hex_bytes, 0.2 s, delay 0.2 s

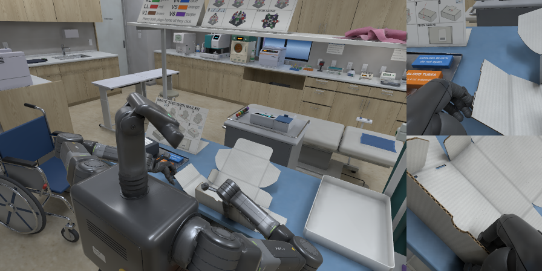R 141 770 774, -3 100 -5, 40 6 91, 0, tips 15 37 123, 20 50 125, 3 48 123, -11 45 120, -28 49 110. L -111 725 947, 51 86 -5, -10 0 -100, 39, tips 15 -19 124, 21 -74 126, 4 -74 125, -12 -75 122, -27 -77 109. Base. Camera 788, 2 45 89, 100 -4 0

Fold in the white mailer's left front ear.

800800800800800800FFF8008008008008008008008008008008008008008008008197FC7F47F17F68119638008008007FD7F97F3800800800800800800800800800800800800
